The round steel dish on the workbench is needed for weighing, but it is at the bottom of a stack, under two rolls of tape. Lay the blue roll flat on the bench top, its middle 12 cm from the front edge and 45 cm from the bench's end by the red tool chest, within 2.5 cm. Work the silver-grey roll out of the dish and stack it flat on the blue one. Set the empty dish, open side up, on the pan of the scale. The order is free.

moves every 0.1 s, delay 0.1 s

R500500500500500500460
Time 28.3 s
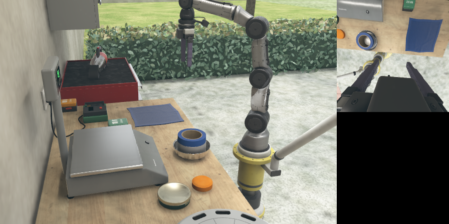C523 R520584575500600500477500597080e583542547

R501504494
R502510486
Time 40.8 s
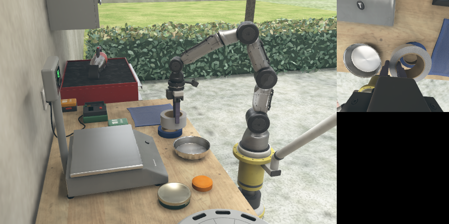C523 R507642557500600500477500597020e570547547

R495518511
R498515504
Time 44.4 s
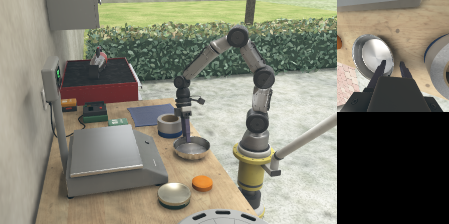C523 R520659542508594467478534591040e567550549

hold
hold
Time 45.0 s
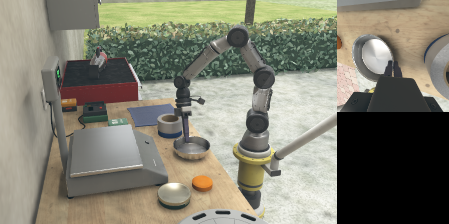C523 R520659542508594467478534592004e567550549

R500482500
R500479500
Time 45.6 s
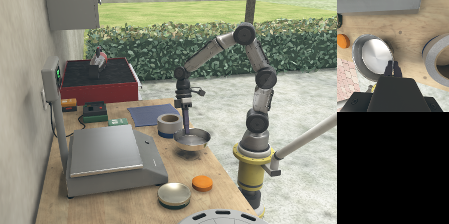C523 R520649542508594467478534592004e573548548

hold
hold
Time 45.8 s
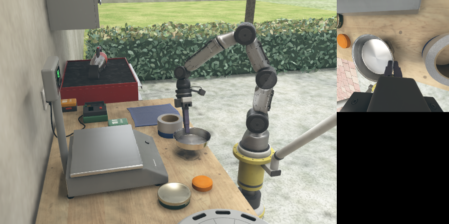C523 R520649543508594467478534592004e573548548

R494490497499504500500
R487479493499508500500
R479468490499512500500
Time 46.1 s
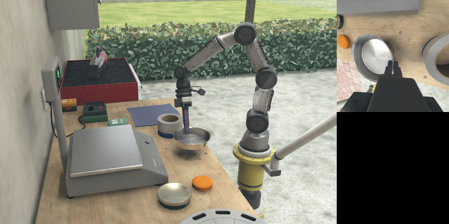C523 R518646542506594467482534592004e574547547

R473462487499516499500
R468463484499518500500
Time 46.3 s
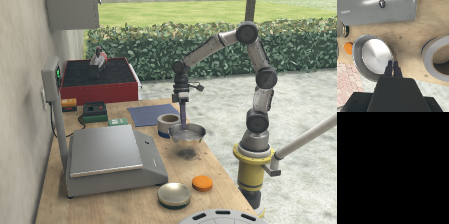C523 R513639539503594466492534594004e575546546

R464469481499518500500
R460477479499518500500
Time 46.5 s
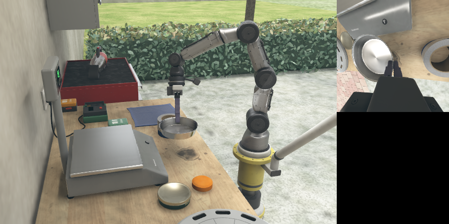C523 R506631535498594466505534594004e573546545

R457484478499518500500
R454491476499518500500
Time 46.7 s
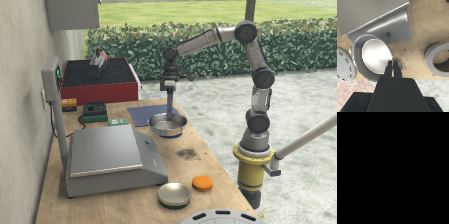C523 R497627531494594467518533593004e569546544

R452496475499518501500
R452499475499518501500
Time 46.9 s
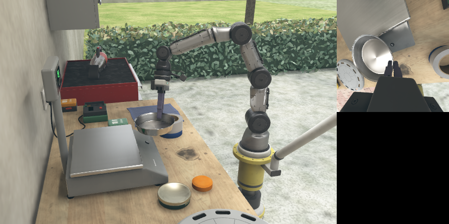C523 R487625525490594468530533589004e562548543

R451499476499517501500
R451499476499517501500
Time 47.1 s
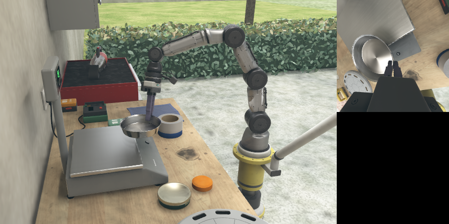C523 R476625520486594470542533584004e554551541

R453500477499517501500
R461504480499515501500
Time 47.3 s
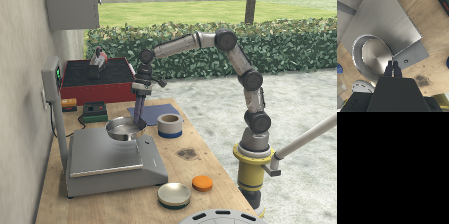C523 R465625514482594472553533578004e547555538

R471510486499511501500
R484514492499506501500
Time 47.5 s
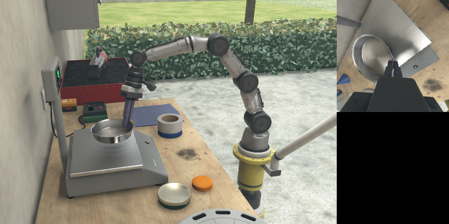C523 R458627510479594474561533572004e542558536

R493515497
R498510500
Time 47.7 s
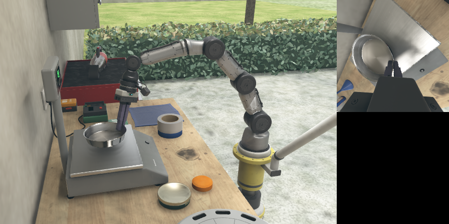C523 R455631509478594475563534570004e540559535

R500505500500500501536
hold
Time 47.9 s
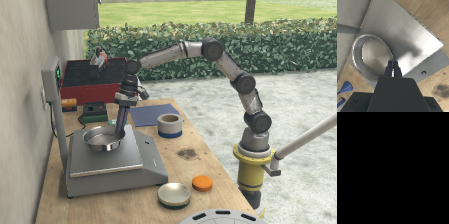C523 R455633509478594475563534570004e540559535

hold
R500500500
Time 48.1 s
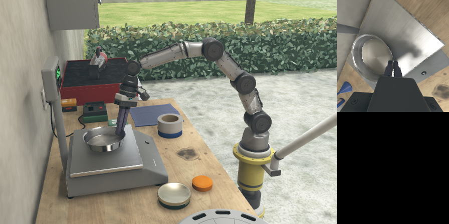C523 R455633509477594475563534570004e540559535

hold
hold
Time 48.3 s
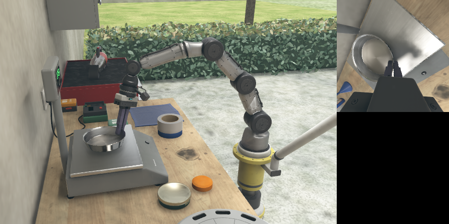C523 R455633509477594475563534570005e540559535

hold
hold
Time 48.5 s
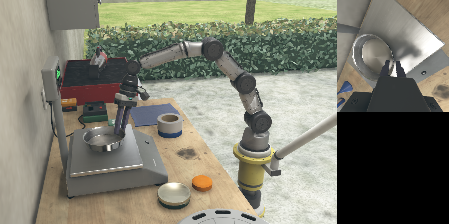C523 R455633509477594475563534570033e540559535

hold
hold
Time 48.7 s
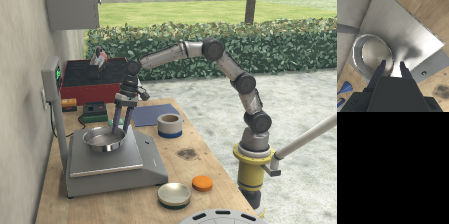C523 R455633509477594475563534570040e540559535

hold
hold
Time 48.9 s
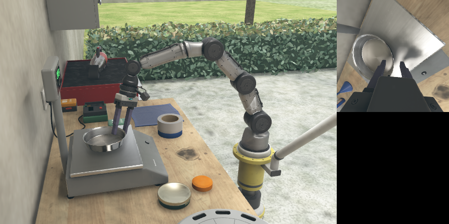C523 R455633509477594475563534570040e540559535

R502493502
R505483505
R510473508
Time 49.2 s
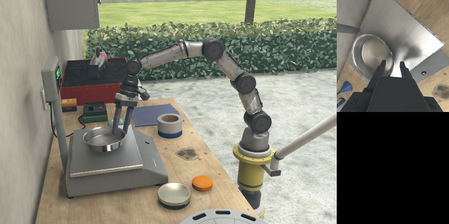C523 R455631510477594475563534570040e541558536

R515468509
R523470509
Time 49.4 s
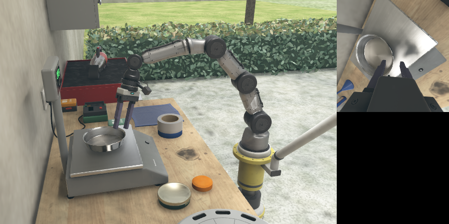C523 R458624511477594475563534570040e545555537

R528476508
R526482506
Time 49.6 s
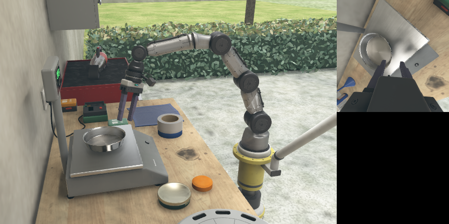C523 R463618513477594475562534570040e552552538

R521487504
R515492503
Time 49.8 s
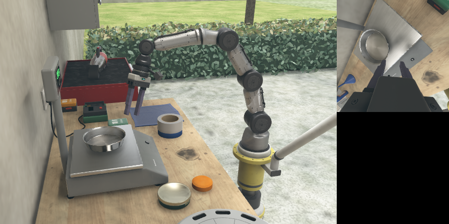C523 R469614515477594475562534570040e557550539

R509495502
R504498501
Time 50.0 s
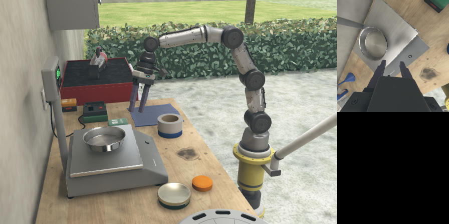C523 R472613515477594475563534570040e559549539

hold
hold
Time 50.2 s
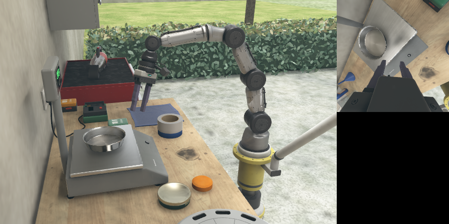C523 R472612515477594475563534570040e559549539

hold
hold
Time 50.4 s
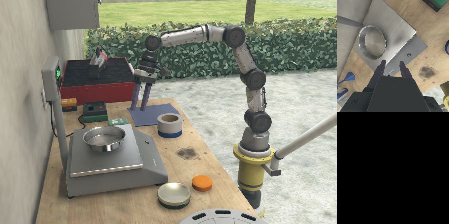C523 R472612515477594475563534570040e559549539

hold
hold
